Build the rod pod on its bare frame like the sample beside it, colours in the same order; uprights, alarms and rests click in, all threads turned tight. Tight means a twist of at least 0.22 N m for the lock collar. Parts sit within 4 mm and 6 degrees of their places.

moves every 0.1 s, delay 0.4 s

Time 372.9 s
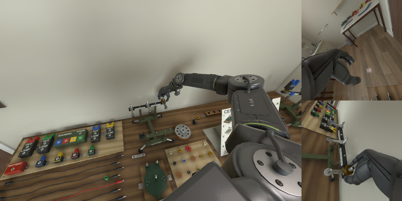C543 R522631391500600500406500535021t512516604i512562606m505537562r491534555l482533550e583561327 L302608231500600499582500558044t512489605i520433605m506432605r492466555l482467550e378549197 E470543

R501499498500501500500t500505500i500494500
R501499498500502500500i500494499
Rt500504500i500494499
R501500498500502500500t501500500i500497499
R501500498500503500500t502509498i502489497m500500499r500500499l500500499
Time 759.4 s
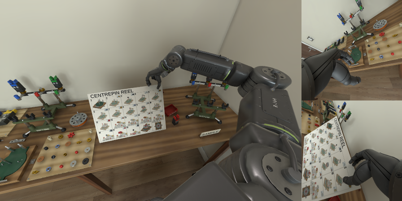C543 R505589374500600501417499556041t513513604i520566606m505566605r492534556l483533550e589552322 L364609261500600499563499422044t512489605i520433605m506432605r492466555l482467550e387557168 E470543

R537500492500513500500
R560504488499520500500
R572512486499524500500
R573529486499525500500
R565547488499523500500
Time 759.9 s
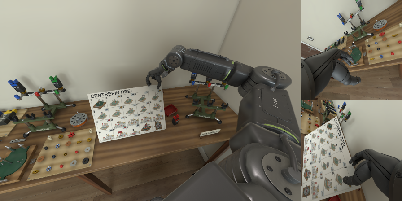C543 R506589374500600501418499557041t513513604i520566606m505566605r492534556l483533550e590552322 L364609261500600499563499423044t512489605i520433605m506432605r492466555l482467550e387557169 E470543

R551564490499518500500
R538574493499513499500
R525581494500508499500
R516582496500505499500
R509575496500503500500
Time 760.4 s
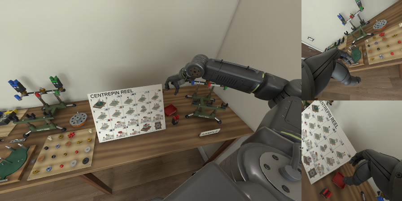C543 R532596369499600501440499580041t513512604i520566606m505566605r492534556l483533550e606554306 L364608262500600499563499423044t512489605i520433605m506432605r492466555l482467550e387557169 E470543

R505563497
R502541498
hold
hold
hold
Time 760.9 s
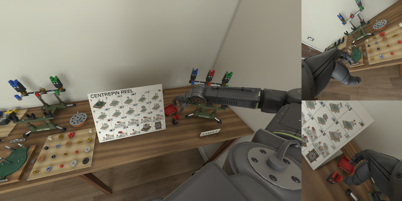C543 R543628368500600500451500587041t513512604i520566606m505566605r492534556l483533550e609557303 L364609262500600499563499423044t512489605i520433605m506432605r492466555l482467550e387557169 E470543

hold
hold
hold
hold
R500499500
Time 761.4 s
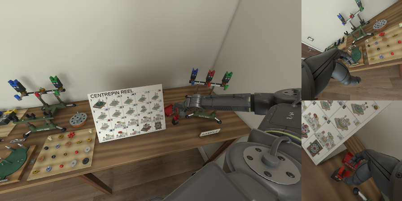C543 R543639367500600500451500587041t513512604i520566606m505566605r492534556l483533550e607559306 L364609262500600499563499423044t512489605i520433605m506432605r492466555l482467550e387557169 E470543

hold
hold
R500514499
R500528499
R500536498
R501532498
R501521498
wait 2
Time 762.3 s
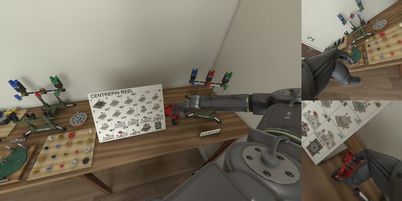C543 R543642368500600500451500587041t513512604i520566606m505566605r492534556l483533550e605560308 L364609262500600499563499423044t512489605i520433605m506432605r492466555l482467550e387557169 E470543

hold
hold
Rr500499500
Rt500505500i500494499m500495500
hold
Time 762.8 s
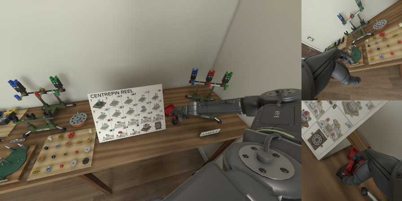C543 R543651367500600500451500587041t513512604i520566606m505566605r492534556l483533550e603563310 L364609262500600499563499423044t512489605i520433605m506432605r492466555l482467550e387557169 E470543

Rt500505500i500494500m500495500
Rt500504500i500496500m500495500
Rt500504500i500496500m500495500r500501500
Rt500504500i500495500m500495500
Rt500499500i500499500m500495500
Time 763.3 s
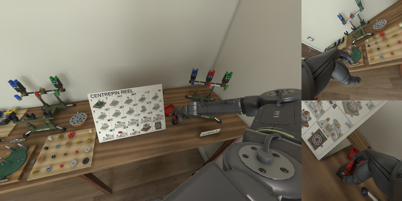C543 R543651367500600500451500587033t513516604i520561605m505562605r492533556l483533550e603563310 L364609262500600499563499423044t512489605i520433605m506432605r492466555l482467550e387557169 E470543

Rt500504499i500499499m500499499
Rt501511498i499496499m500497499r500500498l500500499
Rt501518495i499493498m500495497l500500498
Rm500493497r500500497
Rt501516496i499491498m500492497l500500498
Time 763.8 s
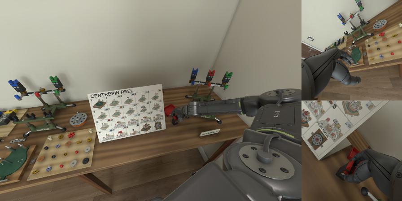C543 R543651367500600500451500587026t513518605i520557606m505556605r492534556l483533550e603563310 L364609262500600499563499423044t512489605i520433605m506432605r492466555l482467550e387557169 E470543

Rr500500498l501500498
Rr500500498
Rr500500498l500500498
hold
R500497501t502517496r500500498l500500498
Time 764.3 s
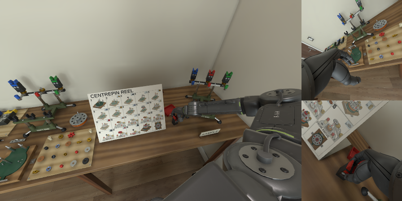C543 R543651367500600500451500587023t513521604i520557605m506557605r492534553l482533547e603563310 L364609262500600499563499423044t512489605i520433605m506432605r492466555l482467550e387557169 E470543

R498487507500501500500
R496474517500503500500r500500498l500501499
R491459532500506500500e494492509
R487449546500508500500e487490516
R484443556500510500500
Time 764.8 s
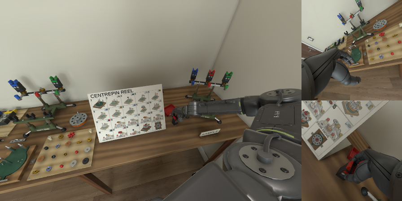C543 R543651367500600500451500587023t513521604i520556605m506556605r492534550l482533544e603562310 L364609262500600499563499423044t512489605i520433605m506432605r492466555l482467550e387557169 E470543

R483441560500511500500r500501499l500501499
R483441560500511500500
R482439558501512500500
R480437555501514500500
R478435551501517500500r499501499
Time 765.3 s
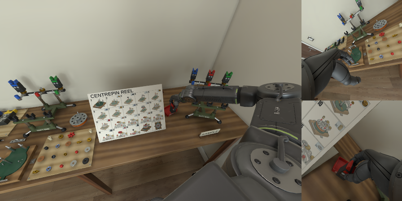C543 R539633384500600500460500592023t513521605i520556605m506556605r492534548l482534544e599560314 L364609262500600499563499423044t512489605i520433605m506432605r492466555l482467550e387557169 E470543

R474432544501521500500
R472430536501524499500e448476526
R472434523501525499500e452473520
R475443512501523499500
R483463503501517500500
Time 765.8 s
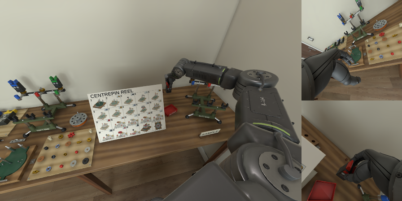C543 R531608407500600499479501598023t513521605i520556605m506556605r492535547l482535543e586556325 L364609261500600499563499423044t512489605i520433605m506432605r492466555l482467550e387557169 E470543

R492480500
hold
hold
hold
hold
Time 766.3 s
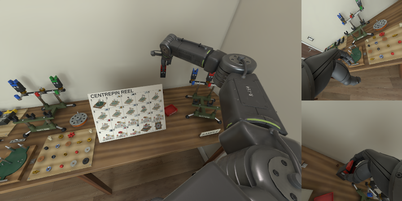C543 R521586415500600500509500600023t513521605i520556605m506556605r491535547l482535543e569546333 L364609261500600499563499423044t512489605i520433605m506432605r492466555l482467550e388557169 E470543

hold
hold
R501500498
hold
R501500498
hold
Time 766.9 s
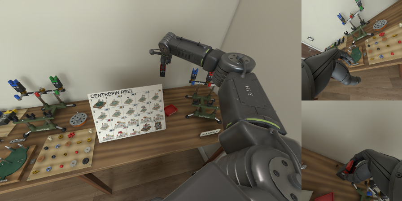C543 R520585415500600500510500599023t513521605i520556605m506556605r491535547l482535543e568546333 L364609261500600499563499423044t512489605i520433605m506432605r492466555l482467550e387557168 E470543

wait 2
B501505502
B504513504
B506522507
B508531510
B510540513
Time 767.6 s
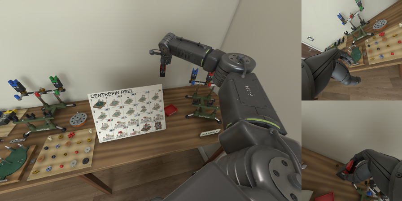C543 R520585414500600500510500599023t513521605i520556605m506556605r491535547l482535543e568546333 L364609261500600499563499423044t512489605i520433605m506432605r492466555l482467550e387557168 E470543

B513548516
B515554518
B516560519
B516564520
B517567522
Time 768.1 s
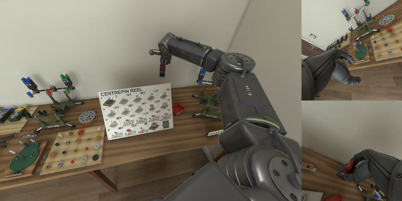C543 R520586414500600500510500599023t513521605i520556605m506556605r491535547l482535543e566546332 L363608261500600499563499423044t512489605i520433605m506432605r492466555l482467550e386557168 E470543

B517568523
B518569523
B517568522
B517565521
B516561520
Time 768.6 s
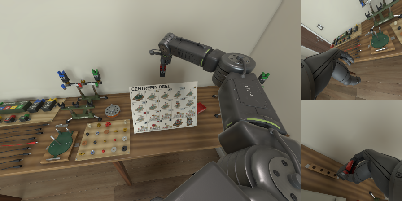C543 R520586414500600500510500599023t513521605i520556605m506556605r491535547l482535543e568546332 L364609261500600499563499423044t512489605i520433605m506432605r492466555l482467550e387557168 E470543

B515556519
B513551517
B511543514
B509535511
B507526508
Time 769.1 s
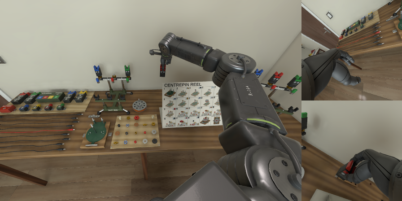C543 R521585414500600500510500599023t513521605i520556605m506556605r491535547l482535543e569546333 L364609261501600499563499422044t512489605i520433605m506432605r492466555l482467550e388557169 E470543

B504517506
B502508503
B505502502
B515502502
B526504505
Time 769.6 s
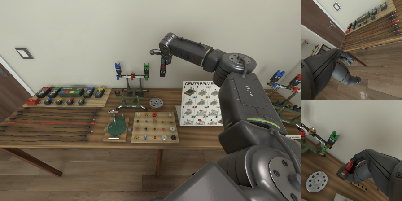C543 R521585415500600500510500599023t513521605i520556605m506556605r491535547l482535543e569546333 L365609262501600499563499423044t512489605i520433605m506432605r492466555l482467550e389557169 E470543

B536506508
B545507510
B551509511
B554509511
B554509511
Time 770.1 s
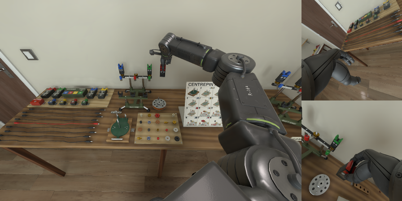C543 R520585415499600500510500599023t513521605i520556605m506556605r491535547l482535543e565546335 L363608262500600499563499423044t512489605i520433605m506432605r492466555l482467550e385557170 E470543

B552508511
B546508510
B539507508
B530505506
B520503504
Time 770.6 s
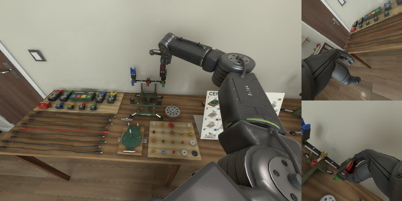C543 R520585415500600500510500599023t513521605i520556605m506556605r491535547l482535543e568546333 L364609261501600499563499422044t512489605i520433605m506432605r492466555l482467550e388557168 E470543

hold
hold
hold
hold
hold
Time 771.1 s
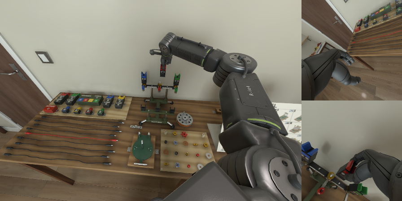C543 R521585414500600500510500599023t513521605i520556605m506556605r491535547l482535543e570545332 L365609261501600499563498423044t512489605i520433605m506432605r492466555l482467550e389557167 E470543

Rt503517495m499493498r500501500
hold
hold
hold
hold
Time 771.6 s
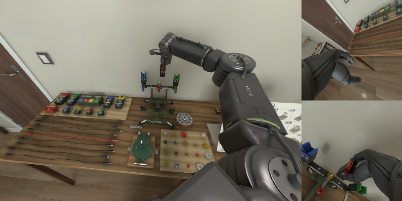C543 R520585415500600500510500599023t513521605i520556605m506556605r491535547l482535543e567546333 L364608262500600499563499423044t512489605i520433605m506432605r492466555l482467550e387557169 E470543

hold
Rt501516495
hold
R500501499
R496509498500500501500
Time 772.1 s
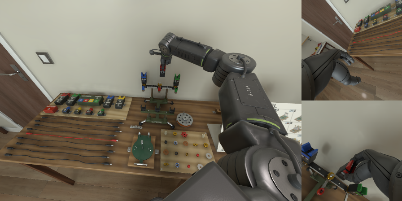C543 R520585415500600500510500599023t514521604i520557605m505556605r491536547l482535543e568546333 L364608261500600499563499423044t512489605i520433605m506432605r492466555l482467550e387557169 E470543

R492518497500499502500
R491524497
R493524498500499502500
R496517498
R499509498
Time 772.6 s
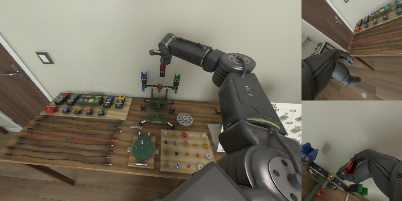C543 R520586415500600500510500599023t514521604i520557605m505556605r491536547l482535543e568546333 L364609261500600499563499423044t512489605i520433605m506432605r492466555l482467550e387557169 E470543

Rt500516496
hold
hold
R501500499
R501501499500499500500
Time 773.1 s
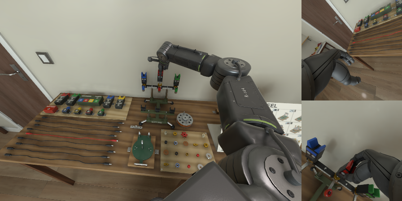C543 R517594414497600500509501600023t514521604i520557605m505556605r491536547l482535543e567550333 L364609261500600499563499423044t512489605i520433605m506432605r492466555l482467550e387557168 E470543

R501503499500498499500
R501503498501497499500
R501504498
R501505498
R501506499
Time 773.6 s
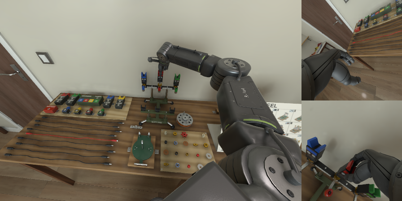C543 R517595414497600500509501600023t513521604i520557605m505556605r491536547l482535543e567550333 L364609261500600499563499423044t512489605i520433605m506432605r492466555l482467550e387557168 E470543

R501506499
R501506500
R501505499
R501505499
R501506499
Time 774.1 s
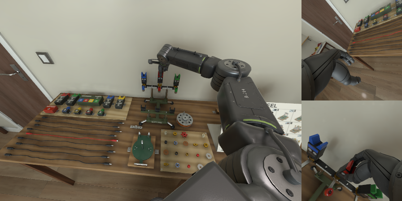C543 R517597414498600500506500600023t513521604i520557605m505556605r491536547l482535543e568551333 L364609261500600499563499423044t512489605i520433605m506432605r492466555l482467550e387557169 E470543

R501505499
hold
hold
R501501499500499500500t501512497i500493498m500495498
Rt500504499i500498499m500498499
